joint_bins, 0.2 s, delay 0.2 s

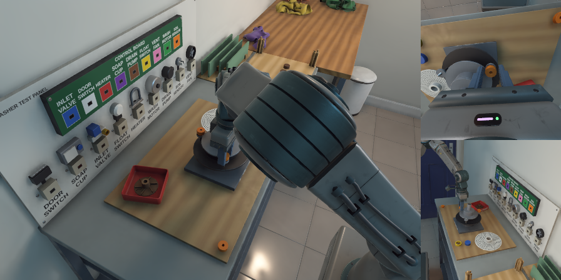R joints -33 45 -69 112 50 60 117, 504 -128 961, 0 0 -100, -8 100 0, 35. Torso joints 531. Base. Camera 275 358 1527, 36 -63 -69, -85 -53 4

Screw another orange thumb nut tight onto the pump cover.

140 114 149 128 109 117 51 80 128 128 128 128
